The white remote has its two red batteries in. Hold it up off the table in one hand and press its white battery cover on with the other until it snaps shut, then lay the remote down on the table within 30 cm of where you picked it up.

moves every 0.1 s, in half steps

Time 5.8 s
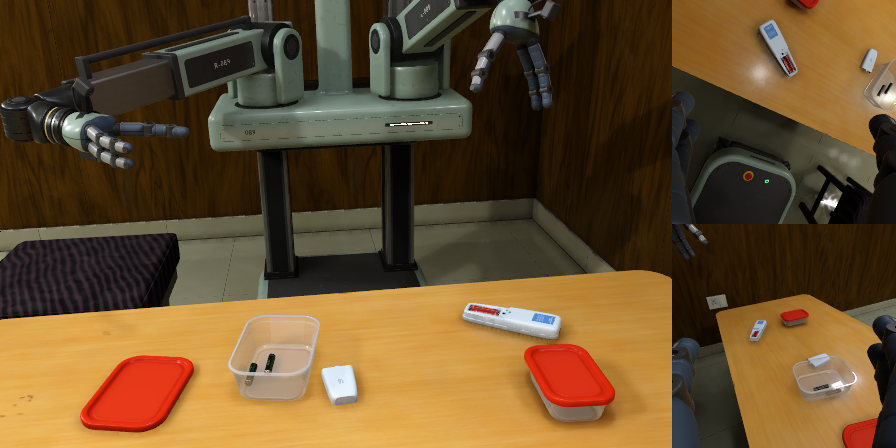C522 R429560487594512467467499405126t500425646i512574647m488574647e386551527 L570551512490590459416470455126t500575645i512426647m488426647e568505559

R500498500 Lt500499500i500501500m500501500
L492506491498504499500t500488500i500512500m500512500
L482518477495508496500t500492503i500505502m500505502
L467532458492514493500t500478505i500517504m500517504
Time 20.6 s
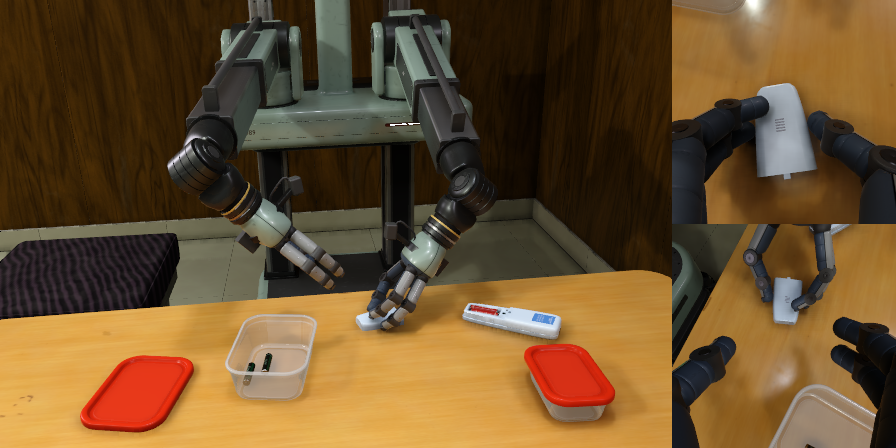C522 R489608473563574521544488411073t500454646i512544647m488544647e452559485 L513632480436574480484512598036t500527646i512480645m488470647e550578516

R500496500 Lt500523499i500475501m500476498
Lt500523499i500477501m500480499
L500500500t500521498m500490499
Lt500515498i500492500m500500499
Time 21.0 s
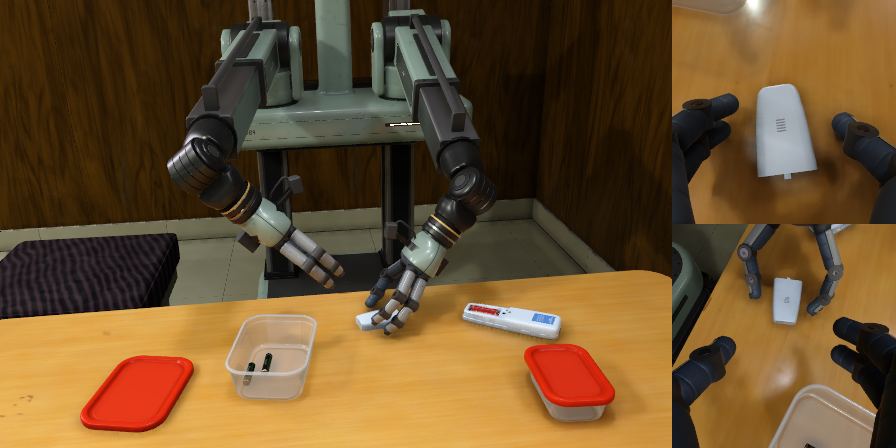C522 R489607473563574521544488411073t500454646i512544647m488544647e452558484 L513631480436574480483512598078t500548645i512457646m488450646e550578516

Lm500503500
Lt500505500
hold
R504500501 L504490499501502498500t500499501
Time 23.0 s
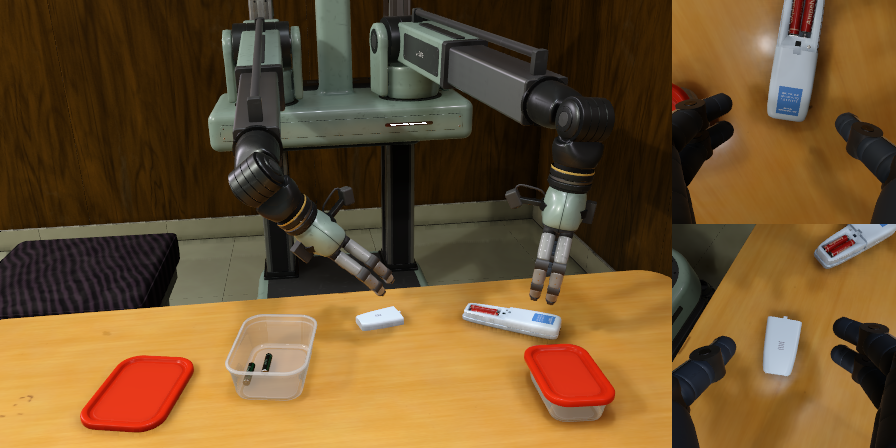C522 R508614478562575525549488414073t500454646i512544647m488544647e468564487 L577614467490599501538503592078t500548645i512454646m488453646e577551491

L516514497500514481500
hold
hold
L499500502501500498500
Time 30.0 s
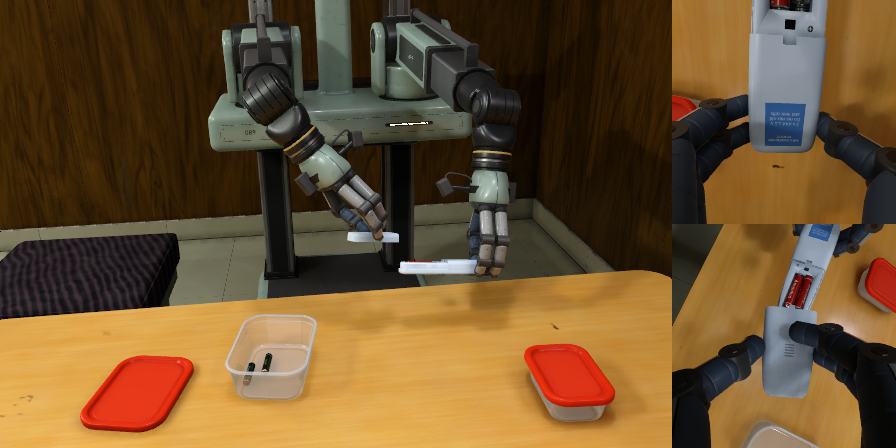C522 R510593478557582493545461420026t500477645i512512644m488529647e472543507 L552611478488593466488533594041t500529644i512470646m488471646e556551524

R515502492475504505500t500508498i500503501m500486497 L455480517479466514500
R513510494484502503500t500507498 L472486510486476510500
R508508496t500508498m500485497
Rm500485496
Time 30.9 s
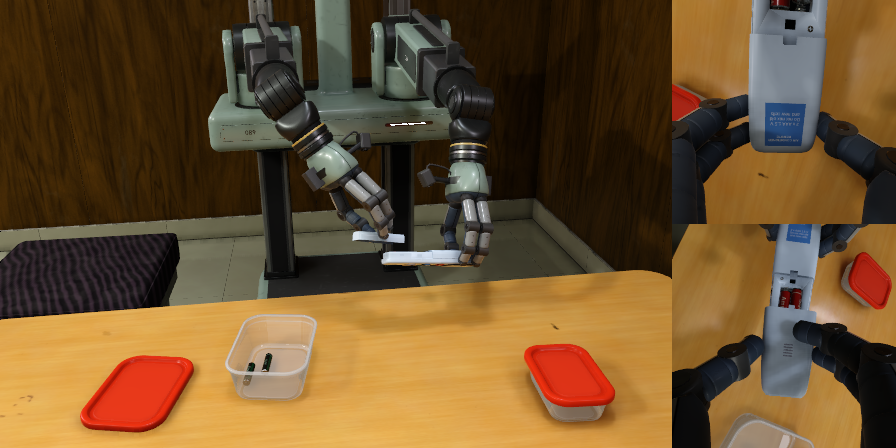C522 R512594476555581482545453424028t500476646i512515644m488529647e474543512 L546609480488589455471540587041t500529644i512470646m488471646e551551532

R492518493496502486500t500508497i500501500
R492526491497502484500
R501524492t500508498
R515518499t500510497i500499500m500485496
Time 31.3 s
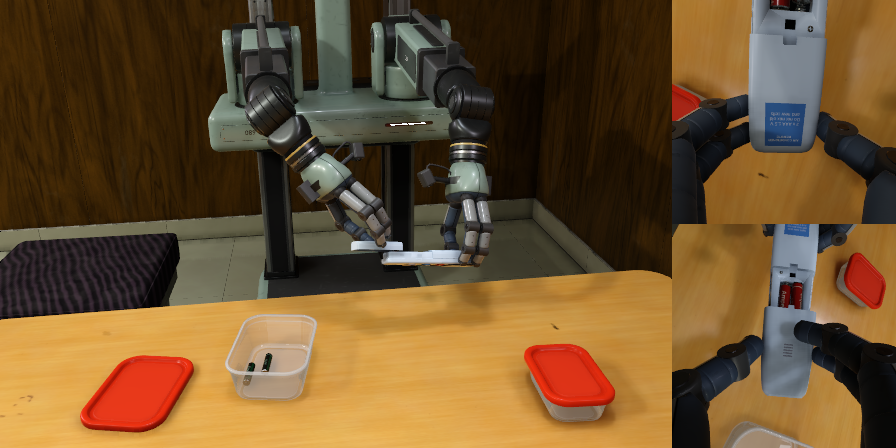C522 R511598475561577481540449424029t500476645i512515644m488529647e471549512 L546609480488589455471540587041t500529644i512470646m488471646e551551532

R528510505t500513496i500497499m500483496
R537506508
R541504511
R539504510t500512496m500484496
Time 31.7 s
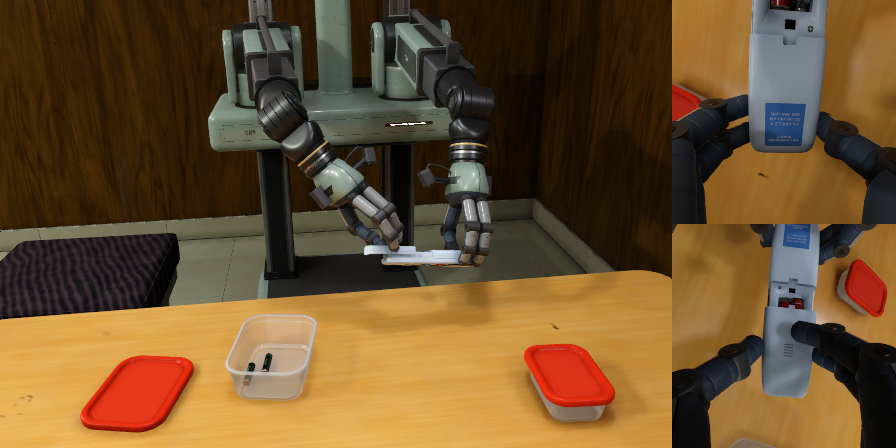C522 R517599476561577481540449424027t500477645i512513644m488529647e475550513 L546609480488589455471540587041t500529644i512470646m488471646e551551532

R533504509t500510497i500501500m500485496
R525504506i500501501
R520504504t500509498i500502501m500486497
R512504502m500485497
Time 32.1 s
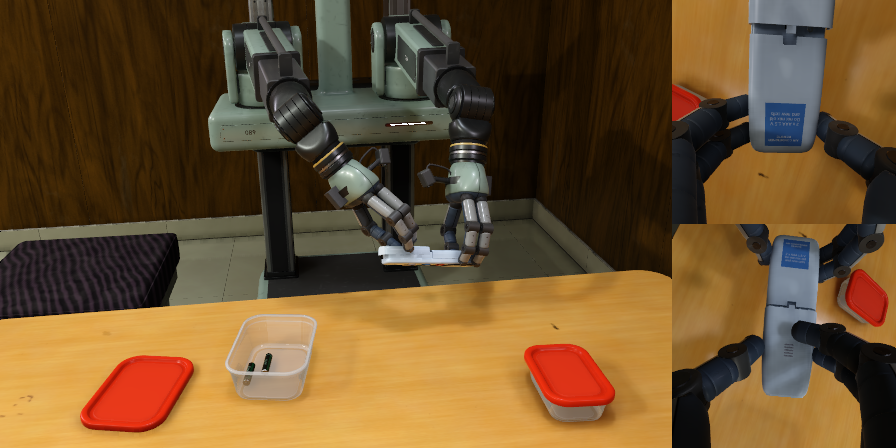C522 R522600477561577481540449424028t500476645i512514644m488529647e479551514 L546609480488589455471540587041t500529644i512470646m488471646e551551532

R506504500t500508498m500486497
R503504499i500501500m500487497
Rt500506498i500502500m500488497
Ri500503501m500489498
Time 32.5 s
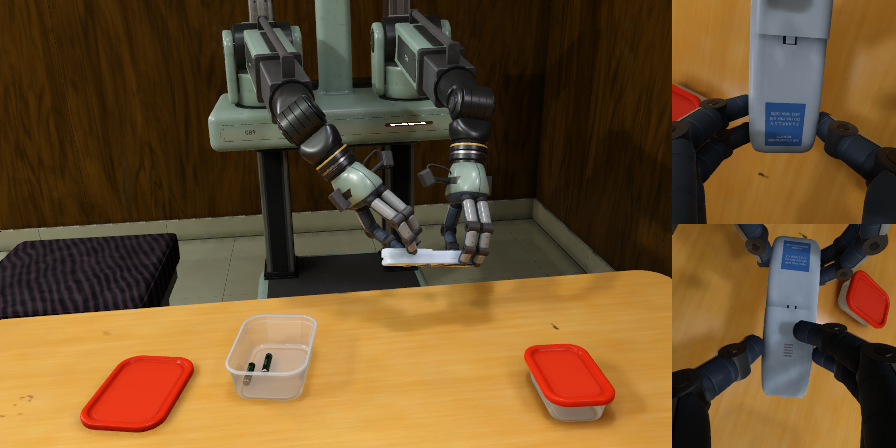C522 R523601477561577481540449424029t500476646i512515645m488529647e480552514 L546609480488589455471540587041t500529644i512470646m488471646e551551532

Rt500505499
Rt500507498i500501500m500487497
Rt500509497i500498499m500486496
Rt500505499i500499500m500493499
Rt500501500i500500501m500501500
Rt500498500i500503501m500503500
Rt500496500i500505500m500504500
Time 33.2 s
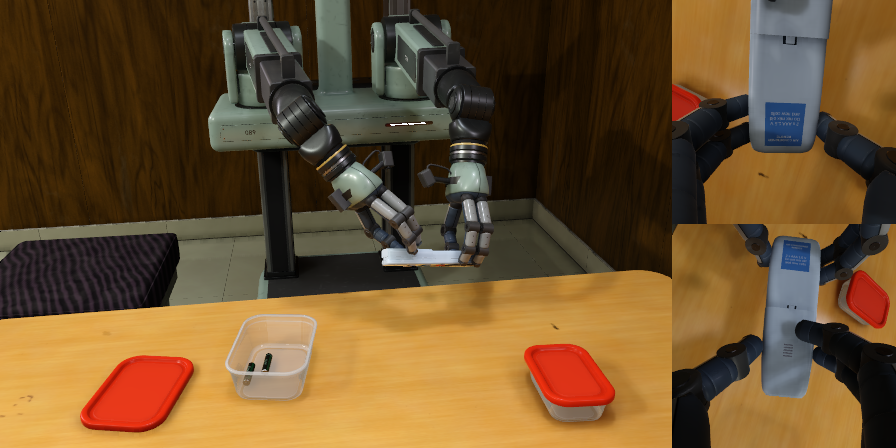C522 R523601477561577481540449424031t500475646i512517645m488530647e480552514 L546609480488589455471540587041t500529644i512470646m488471646e551551532

Rt500489500i500515501m500510500
Rt500486500i500518501m500512500
Rt500490500i500516501m500506500
Rt500495499m500500499
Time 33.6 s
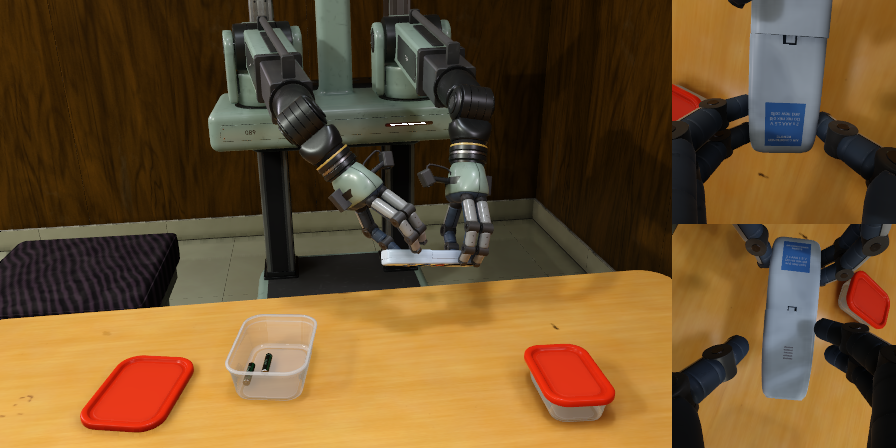C522 R523601477561577481540449424057t500463646i512533646m488540647e480552514 L546609480488589455471540587041t500529644i512470646m488471646e551551532

hold
Ri500502500
Rm500499500
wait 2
R498498499492500498500 L500498500504500501500
R499500497486500498500 L501498498511502504500
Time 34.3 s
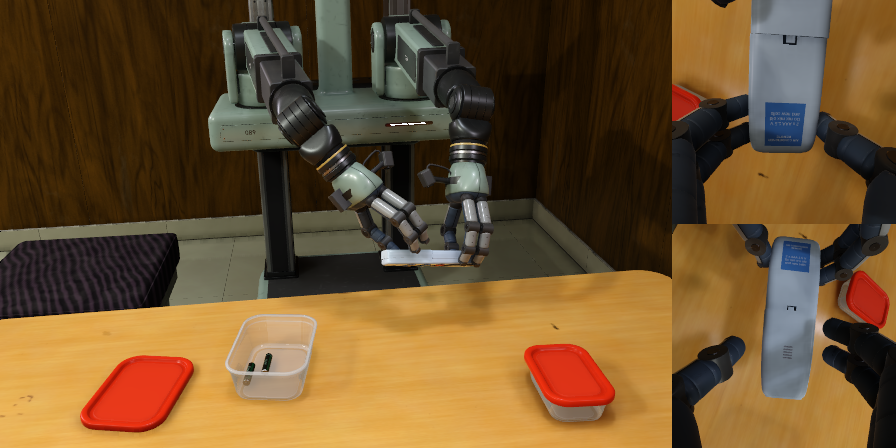C522 R523601477561576480540448425058t500461645i512537646m488538646e480552514 L546609480488589456471540587041t500529644i512470646m488471646e551551532

R497502497473498498500 L501498496523504506500
R495502496463498496500 L501496496535506509500
R495504496457498497500 L501496496541506511500
R492504498455498496500 L501496496542508512500
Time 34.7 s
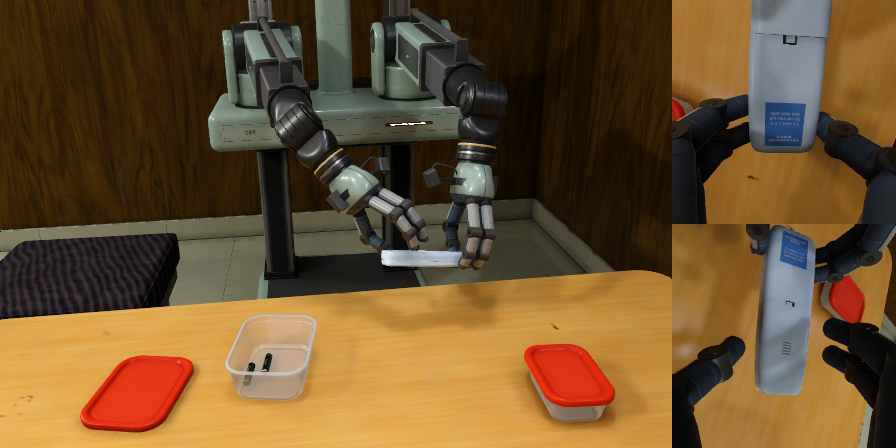C522 R522602476563570467540434437058t500461645i512537646m488538646e478555521 L546609480483595472472522593041t500529644i512470646m488471646e554549521

R492504498453498497500 L502496494543508510500
R492506498453498497500 L502496494543508510500
R492506498454498498500 L502496494543508510500
R492508499454498498500 L502498494542508512500
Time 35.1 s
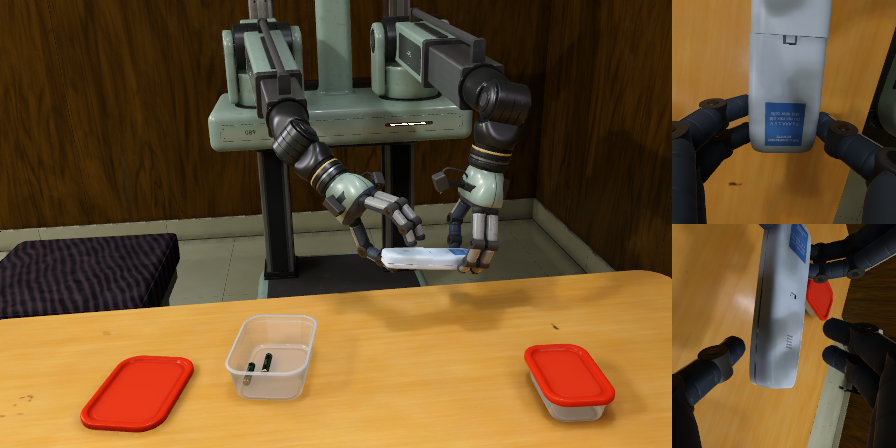C522 R521603475565557450539418458058t500461645i512537646m488538646e476562530 L546609480476597498476496597041t500529644i512470646m488471646e557548505

R489508501454496498500 L502498494542508512500
R489506501456496498500 L502500494541506511500
R492504499469498498500 L501498496529504507500
hold
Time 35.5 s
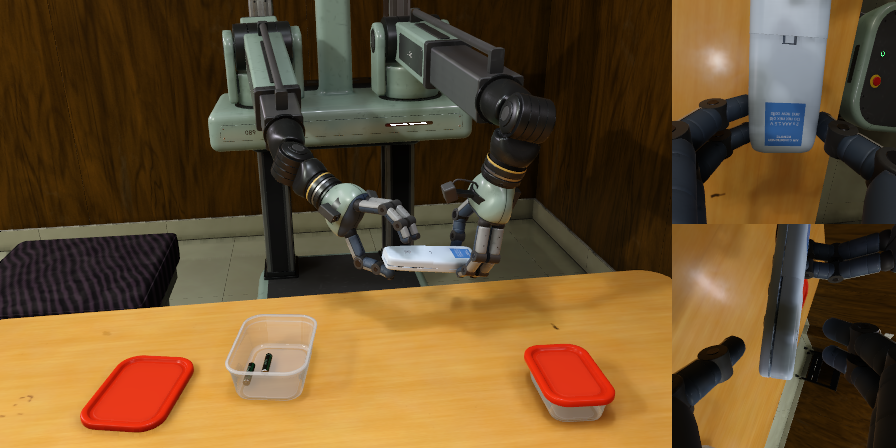C522 R520604475567542439538410480058t500461645i512537646m488538646e474570536 L546609479470593522481472594041t500529644i512470646m488471646e561550491

hold
hold
hold
R502498501t500506500i500494500m500494500
R504500499t500512500i500488500m500488500
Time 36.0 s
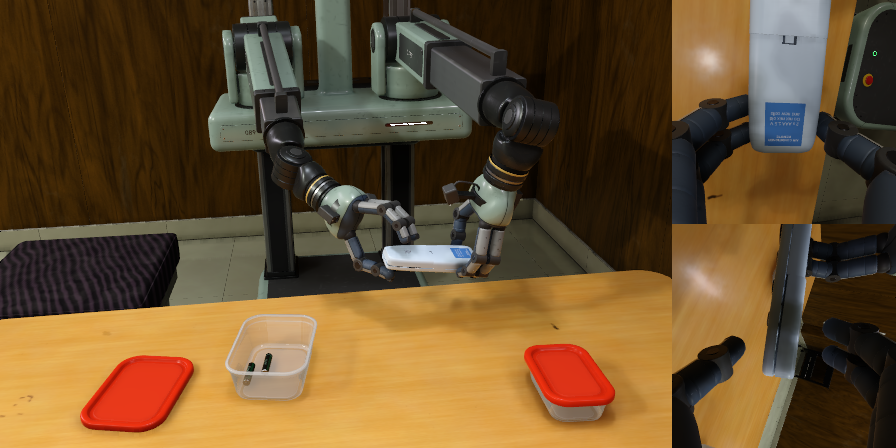C522 R519604475567540438538409482057t500462645i512536646m488537646e474571536 L546609479470592524482470594041t500529644i512470646m488471646e561550489

Rt500512500i500488500m500488500
Rt500512500i500488500m500488500
R500498500t500512500i500488500m500488500
Rt500512500i500488500m500488500
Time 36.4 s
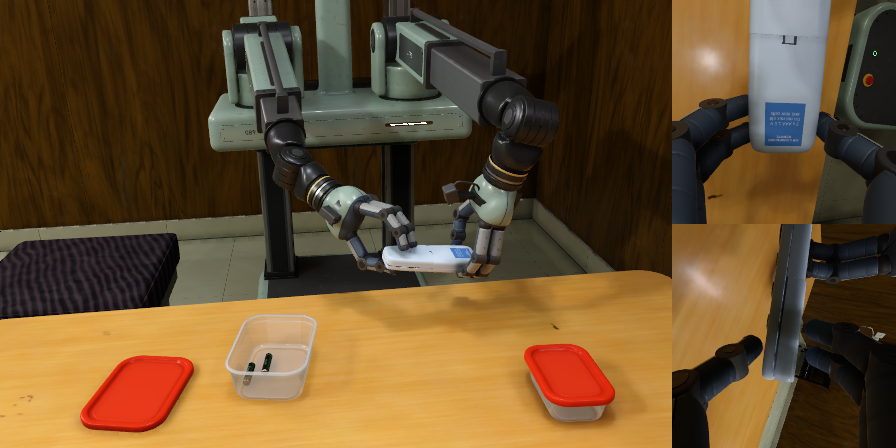C522 R520604475567540438538409482029t500477645i512522647m488523647e474571536 L546608479470592524482470594041t500529644i512470646m488471646e561550489

Ri500492500
Rt500509496i500493497m500494497 Lt500460480i500534486
Rt500522489i500482492m500486493
Rt500534478i500471485m500475487
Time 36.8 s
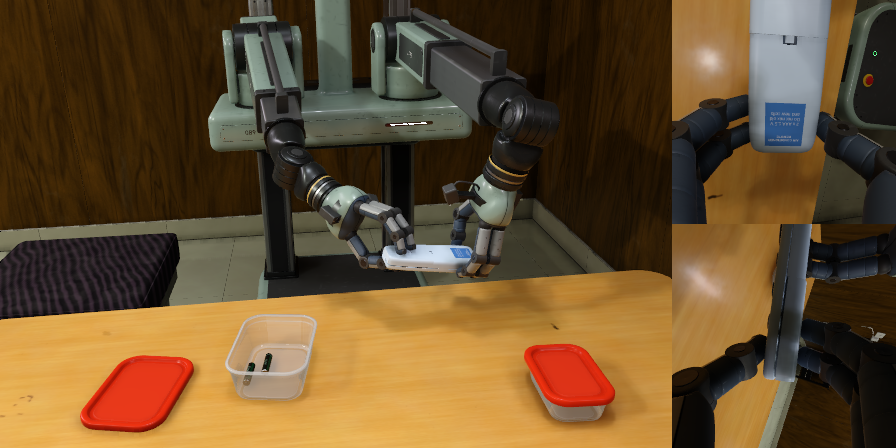C522 R520604475567540438538409482018t500482645i512519647m488516646e474571536 L546609479470592524482470594041t500529644i512470646m488471646e561550489

Rt500536476i500468483m500473486
Rt500536476i500467483m500472486 L500498500
Rt500535478
hold
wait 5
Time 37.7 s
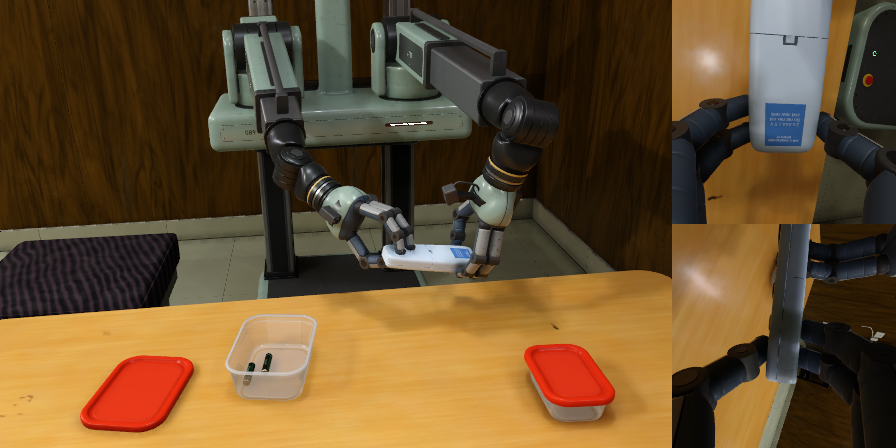C522 R520604474567540438537409483015t500485644i512518646m488515645e474571536 L546609479470592524482470594041t500529644i512470646m488471646e561550489

Rt500527485i500474489m500479491
Rt500510496i500491497m500492498
Rt500499500i500501500m500501500
Rt500497500i500503500m500503500
Rt500496500i500504500m500504500
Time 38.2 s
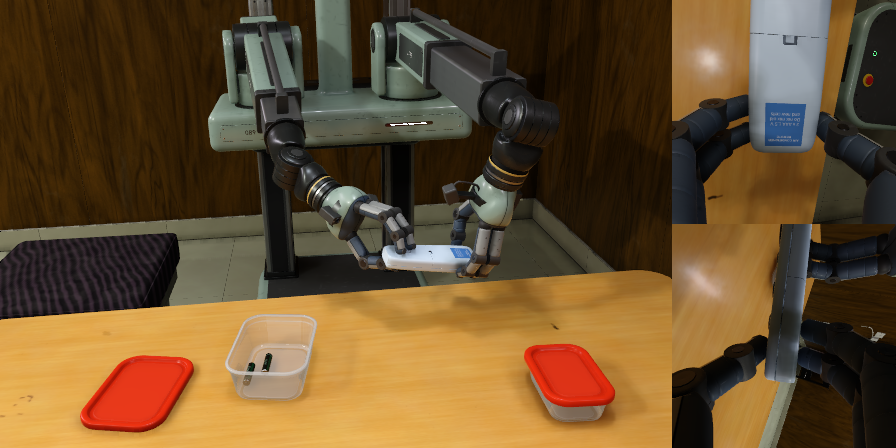C522 R520604474567540438538409483020t500481644i512520646m488517645e474571536 L546609479470592524482470594041t500529644i512470646m488471646e561550489

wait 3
Rt500498500i500501500m500502500
Rt500497501m500503501
Rt500497501i500501500m500504501
hold
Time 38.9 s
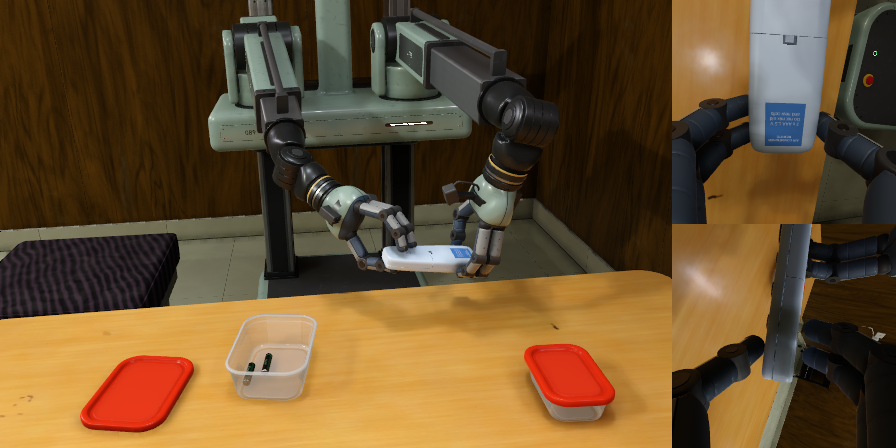C522 R520604475567540438538409482029t500476645i512523646m488523646e474571536 L546609479470592524482470594041t500529644i512470646m488471646e561550489

R500498500
Rt500499500i500501500
R496496501t500493500i500506500m500506500
R475488505t500481500i500518500m500518500
R449480507503502499500t500481500i500519500m500519500 L499500502
R430470507508510494500 L499512504497494495500
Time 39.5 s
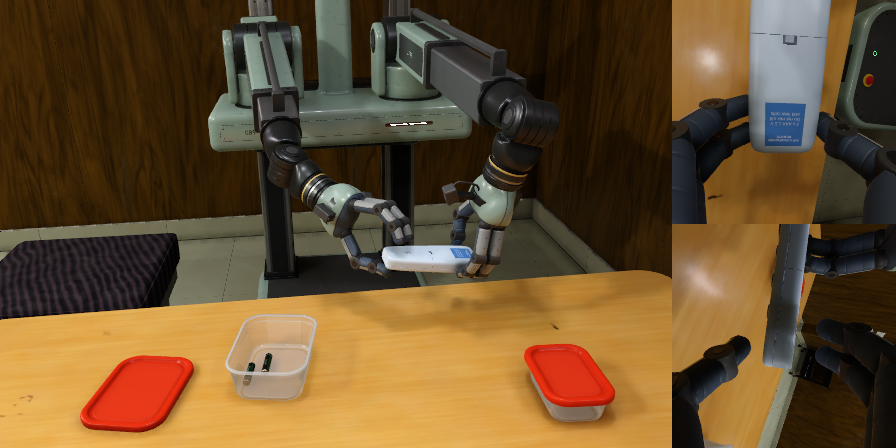C522 R516603475567540438538409482056t500462645i512536647m488536647e471570536 L546609479470592524482470594041t500529644i512470646m488471646e561550489

R425466505516518488500i500507500 L496526507493488489500
R429464500522526484500 L494540511488482484500
R434464495525528481500 L494546513485480481500
R438462490525530481500 L496552513483478480500
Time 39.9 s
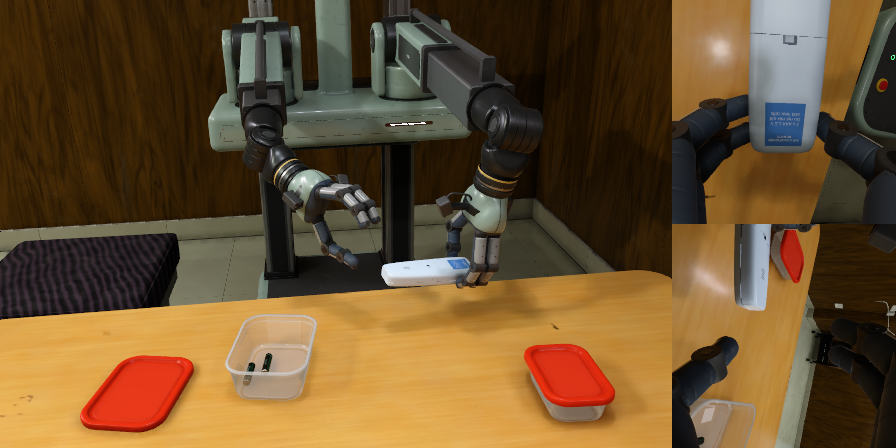C522 R504597475562542434527409467069t500456645i512543647m488543646e464564539 L545615480476596516471477593041t500529644i512470646m488471646e557554495

R440464489526530479500 L494552513481476479500
R444462486525530481500 L494552513481476479500
R444464486525530481500 L494552511483478480500
R441462487525530481500 L498548508488484484500
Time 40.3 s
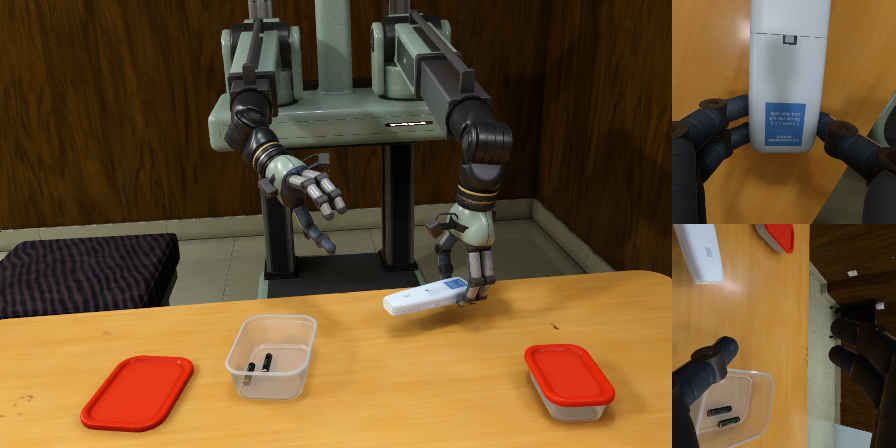C522 R493591473555546431509414450069t500456645i512543647m488543646e459557539 L545625482487599504456491589041t500529644i512470646m488471646e551560505

R444466490525528481500 L498542506493490489500
R460476493517520487500 L499532502
L499524502498498499500
hold
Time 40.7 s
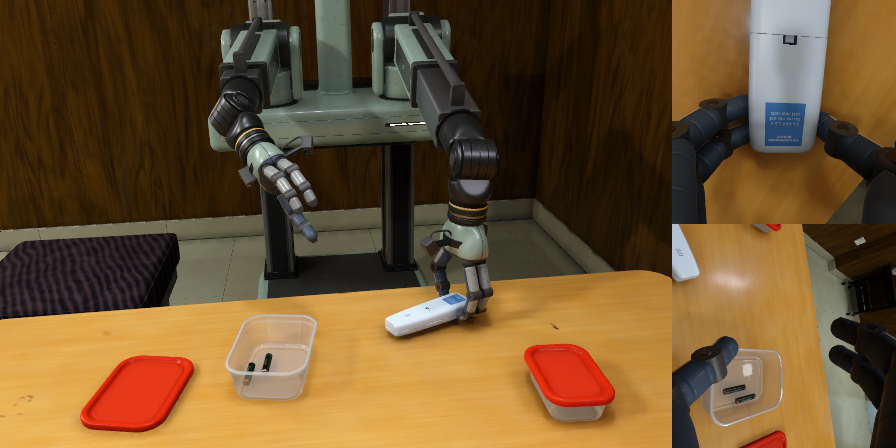C522 R486587471550549429495420440069t500456645i512543647m488543646e455553539 L545631483492600500452496587041t500529644i512470646m488471646e548565507

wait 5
L500498500
hold
hold
L500500500
L500502500
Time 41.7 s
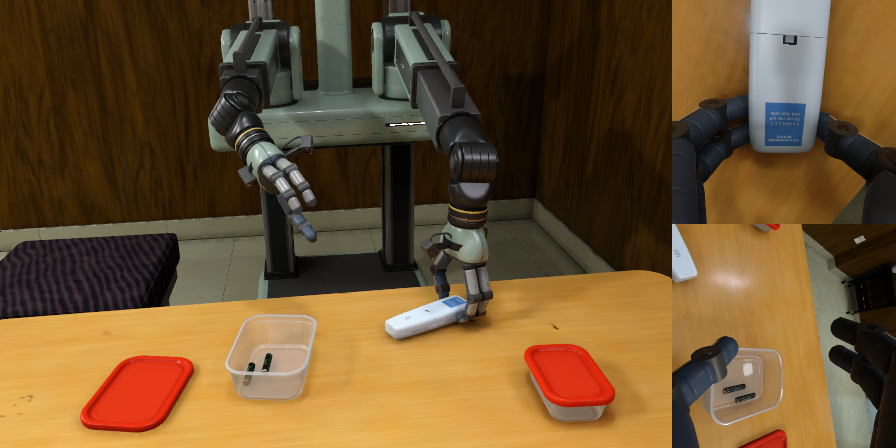C522 R486587471550549429494420440069t500456645i512543647m488543646e455553539 L545632483492600500452496587041t500529644i512470646m488471646e548566507

hold
hold
Lt500478493i500518495m500517496
L499496502t500499500i500501500m500500501
L499478502t500502500i500498500m500498500
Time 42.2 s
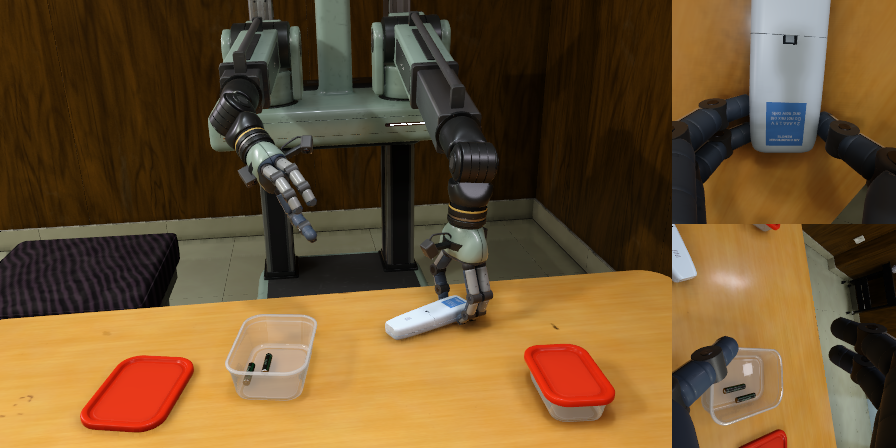C522 R486587471550549429494420440069t500456645i512543647m488543646e455553539 L545632483492600500452496587044t500531645i512469646m488471646e548566507

L501456504t500503500i500496500m500496500
R502498501 L502430513t500510500i500490500m500490500
L503412522t500514500i500487500m500486500
L504402533t500511500i500490500m500489500
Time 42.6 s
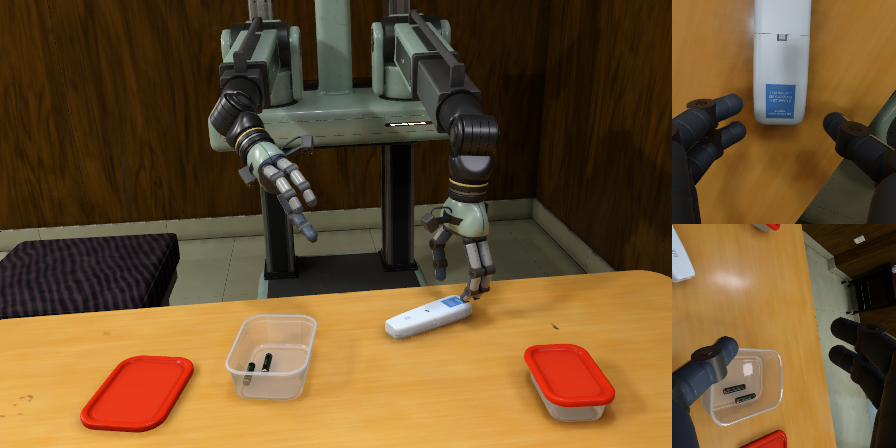C522 R486587471550549429494420440069t500456645i512543647m488543646e456553539 L545620485491600500452496587065t500541645i512459647m488460646e548558509

L504400539i500495500m500494500
L503406541t500501500i500499500
L503416537
L503444524
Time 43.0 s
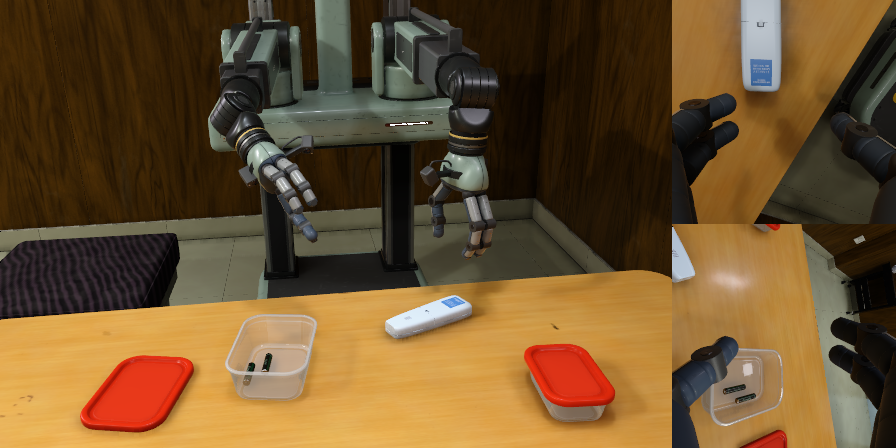C522 R486587471550549429494420440069t500456645i512543647m488543646e456553539 L545604492491600500452496587070t500544645i512457646m488457646e549544516

L501470511
hold
hold
hold
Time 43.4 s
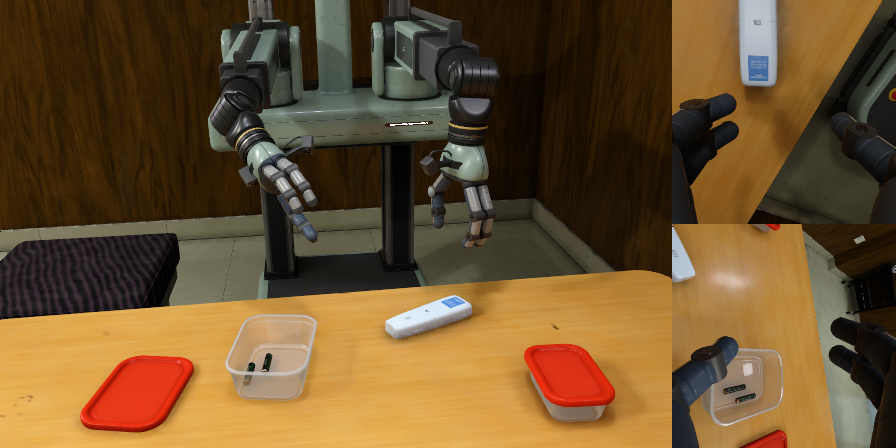C522 R486587471550549429494420440069t500456645i512543647m488543646e456553539 L545602493491600500452496587070t500544645i512457646m488457646e549541518

hold
hold
hold
hold
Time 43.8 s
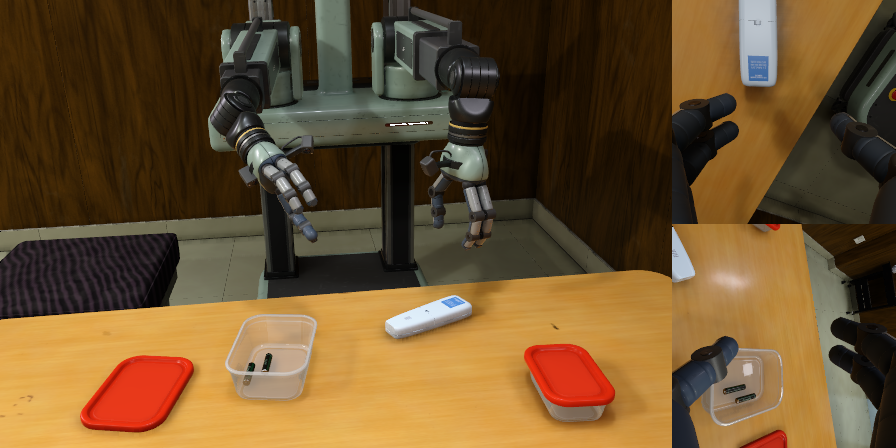C522 R486587471550549429494420440069t500456645i512543647m488543646e456553539 L545602493491600500452496587070t500544645i512457646m488457646e549541518

hold
hold
hold
hold
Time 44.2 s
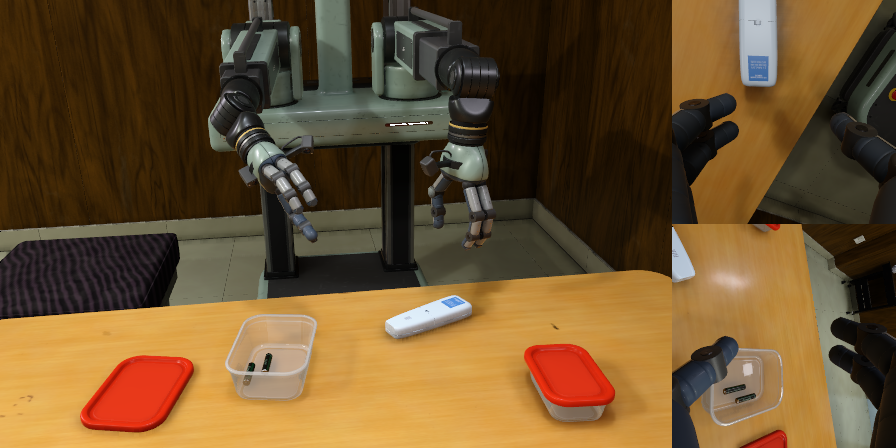C522 R486587471550549429494420440069t500456645i512543647m488543646e456553539 L545602493491600500452496587070t500544645i512457646m488457646e549541518

done
